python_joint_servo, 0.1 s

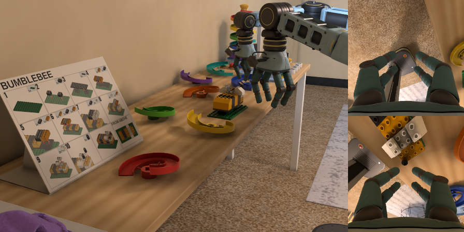R joints 98 26 -98 77 -84 93 -93, 534 -136 133, -4 -10 -99, 80 -60 3, 24, tips 19 -20 131, 19 20 131, -19 20 131, -19 -20 131. L joints 105 103 -88 131 -81 105 0, 307 390 190, -1 -1 -100, 87 -50 0, 37, tips 18 27 131, 19 -27 131, -19 -26 131, -19 26 131. Torso joints 569. Base. Camera 54 1506 492, 42 -86 -30, -90 -44 0
right.servo_j([1.706, 0.452, -1.719, 1.349, -1.466, 1.618, -1.615])
right.gripper.move(0.024)
right.move_thumb(0.019, -0.020, 0.131)
right.move_index(0.019, 0.020, 0.131)
right.move_middle(-0.019, 0.020, 0.131)
right.move_ring(-0.019, -0.020, 0.131)
left.servo_j([1.830, 1.798, -1.527, 2.292, -1.410, 1.832, -0.008])
left.gripper.move(0.037)
left.move_thumb(0.018, 0.027, 0.131)
left.move_index(0.019, -0.027, 0.131)
left.move_middle(-0.019, -0.026, 0.131)
left.move_ring(-0.019, 0.026, 0.131)
torso.move(0.569)
base.move(0.000, 0.000, 0.000)

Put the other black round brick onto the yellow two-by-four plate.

right.servo_j([1.781, 0.572, -1.706, 1.476, -1.408, 1.698, -1.466])
right.gripper.move(0.028)
right.move_thumb(0.019, -0.022, 0.131)
right.move_index(0.019, 0.022, 0.131)
right.move_middle(-0.019, 0.022, 0.131)
right.move_ring(-0.019, -0.022, 0.131)
left.servo_j([1.831, 1.798, -1.527, 2.293, -1.409, 1.832, -0.006])
left.move_thumb(0.018, 0.026, 0.131)
left.move_index(0.019, -0.026, 0.131)
